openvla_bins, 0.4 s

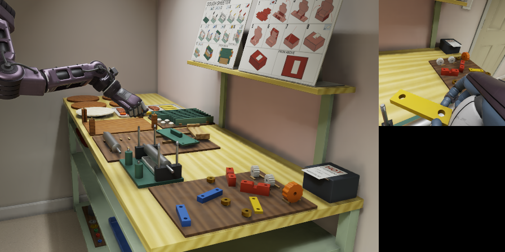R -176 -34 1228, 17 73 66, 91 14 -40, 10, tips 16 23 91, 15 54 92, 5 38 53, -8 36 47, -18 35 42. Base. Camera 486, 3 -96 -26

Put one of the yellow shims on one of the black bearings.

150 137 96 126 173 139 0 128 128 128 128 128 128 128 128 128 128 128 128 128 128 128 128 128 128
